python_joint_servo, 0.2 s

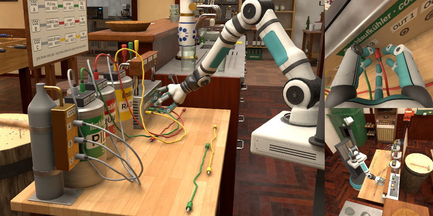R joints 15 32 109 -74 -31 -133, 735 -48 75, 74 32 -59, -54 -23 -81, 39, tips 0 -27 147, 26 -8 147, 16 22 146, -16 23 147, -26 -8 146. Torso joints 513. Base. Camera -281 1355 547, 56 -79 -27, -82 -58 0
arm.servo_j([0.257, 0.565, 1.909, -1.298, -0.543, -2.318])
arm.gripper.move(0.039)
arm.move_thumb(0.000, -0.027, 0.147)
arm.move_index(0.026, -0.008, 0.147)
arm.move_middle(0.016, 0.022, 0.146)
arm.move_ring(-0.016, 0.023, 0.147)
arm.move_little(-0.026, -0.008, 0.146)
torso.move(0.513)
base.move(0.000, 0.000, 0.000)

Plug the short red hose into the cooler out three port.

arm.servo_j([0.258, 0.563, 1.910, -1.300, -0.543, -2.317])
arm.gripper.move(0.038)
arm.move_middle(0.016, 0.022, 0.147)
arm.move_little(-0.025, -0.008, 0.147)
